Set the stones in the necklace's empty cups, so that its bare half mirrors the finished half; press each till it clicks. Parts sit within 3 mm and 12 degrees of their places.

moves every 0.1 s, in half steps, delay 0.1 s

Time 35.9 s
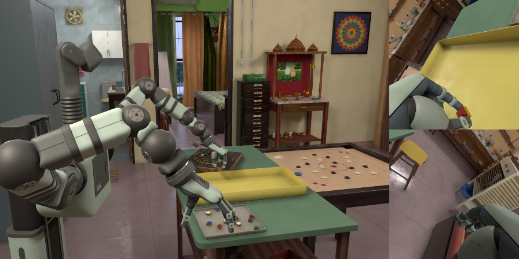C513 R506589415500600500600500498081t513490603i518589604m503590605r489590602e420548393 L522627613500600499401500514004t513473604i514450605m506463553r491464547e442536606

L465498619500472500500
L465498619500472500500
L467498620500472500500t502491498
L468500618500474500500
L466502617502472501500
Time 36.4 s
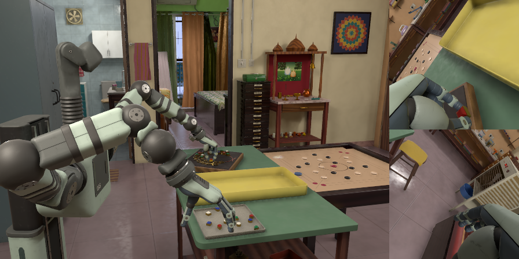C513 R506589416500600500600500498081t513490603i518589604m503590605r489590602e420548393 L514627646500600499401500487004t513473604i514450605m506463553r491464547e436542615

L468504610502472501500
L472504594500472500500
L478508575500474500500
L484510556502478501500
L488510536502486501500
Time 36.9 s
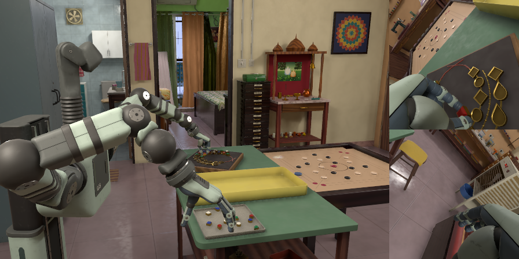C513 R506589416500600500600500498081t513490603i518589604m503590605r489590602e420548393 L507629671500600499407499463004t513473605i514450605m506463553r491464547e436550621

L493508516501492498500
L496506505501496498500
hold
hold
hold
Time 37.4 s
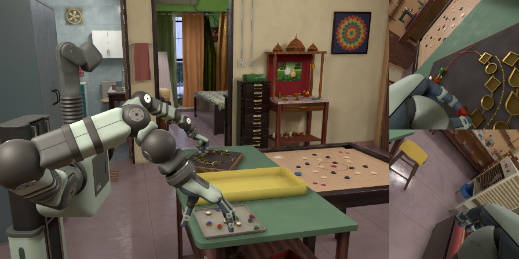C513 R506589416500600500600500498081t513490603i518589604m503590605r489590602e420548393 L506631675500600500409500458004t513473605i514450605m506463553r491464547e436552622

hold
hold
L497496495
hold
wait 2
L499506497500498500500
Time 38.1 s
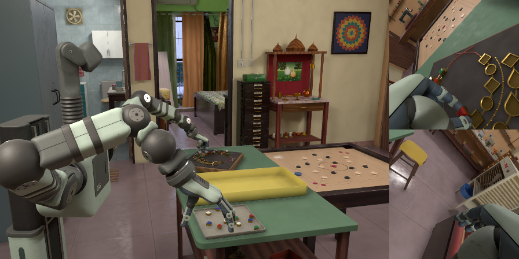C513 R506589416500600500600500498081t513490603i518589604m503590605r489590602e420548393 L506631675500600500409500458004t513473605i514450605m506463553r491464547e436551622

L497512497
L497514497500496500500
L496514499
L496512499
L498510499
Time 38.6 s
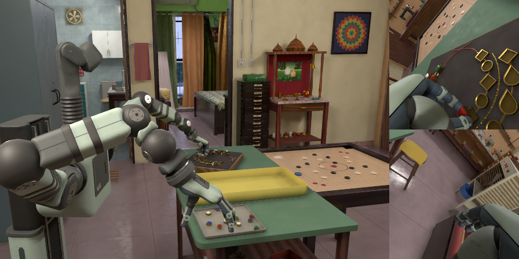C513 R506589416500600500600500498081t513490603i518589604m503590605r489590602e420548393 L505635674500600500410500456004t513473605i514450605m506463553r491464547e436552622

L499506497
L499504497
L498502499
L498502499
L498502499
